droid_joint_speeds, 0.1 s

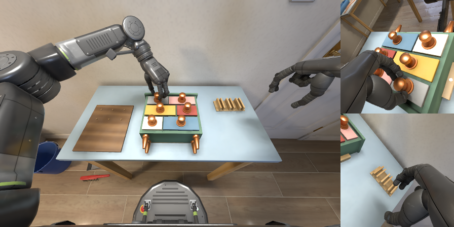R joints 147 88 -107 123 99 -82 19, 381 -344 230, 0 0 -100, 94 33 0, 55, tips 15 12 125, 24 81 125, 6 82 125, -10 40 66, -22 39 59. L joints 105 24 -91 72 133 -89 -81, 487 55 136, -1 1 -100, 64 77 0, 29, tips 16 -24 125, 24 -68 126, 6 -68 125, -10 -42 55, -22 -42 51. Torso joints 211. Base. Head 0 46. Camera 134 -2 469, 60 0 -80, 0 -100 0

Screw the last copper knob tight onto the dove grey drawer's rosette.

[-0.02, 0.01, -0.01, 0.00, -0.01, 0.02, -0.01, 0.43, 0.000, 0.000, 0.000, 0.000, 0.000, 0.000, 0.000, 0.000, 0.000, 0.000, 0.000, 0.000, 0.000, 0.000, 0.000, 0.29, 0.60, -0.32, 1.06, -0.58, 1.44, 2.12, 0.68, 0.000, 0.000, 0.000, 0.000, -0.011, -0.005, 0.000, 0.000, 0.000, 0.001, 0.006, 0.021, -0.006, 0.005, 0.022, 0.005, 0.000, 0.000, 0.00, 0.00, 0.00]
